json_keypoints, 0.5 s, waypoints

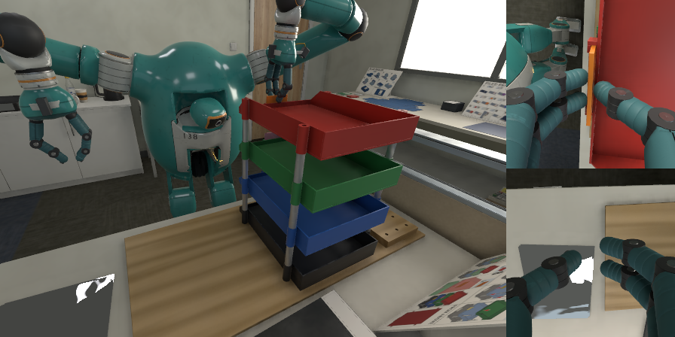R 334 -328 280, -1 6 -100, -14 99 6, 15, tips 0 -17 145, 12 16 146, -12 16 146. L 292 194 375, -10 -3 -99, 99 11 -10, 4, tips 0 11 145, 12 -10 146, -12 -10 147. Base. Camera 947 -125 516, -83 32 -46, 35 94 2
{"right": {"points": [335.2, -335.4, 399.6, 336.4, -345.5, 278.8, 331.6, -310.5, 281.0], "thumb": [0.0, -16.5, 145.1], "index": [11.5, 16.0, 146.4], "middle": [-11.5, 16.0, 146.4]}, "left": {"points": [303.8, 197.7, 493.9, 303.6, 195.3, 373.3, 279.7, 192.5, 375.9], "thumb": [0.0, 11.3, 145.3], "index": [11.5, -10.1, 146.5], "middle": [-11.5, -9.9, 146.7]}, "base": [0.0, 0.0, 0.000]}

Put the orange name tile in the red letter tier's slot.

{"right": {"thumb": [0.0, -16.2, 145.0], "index": [11.5, 15.9, 146.4], "middle": [-11.5, 16.6, 146.4]}, "left": {"points": [303.7, 197.8, 501.7, 310.1, 196.1, 380.5, 273.2, 191.8, 384.3], "thumb": [0.0, 17.9, 145.3], "index": [11.5, -16.6, 146.5], "middle": [-11.5, -16.5, 146.7]}, "base": [0.2, 0.0, 0.000]}
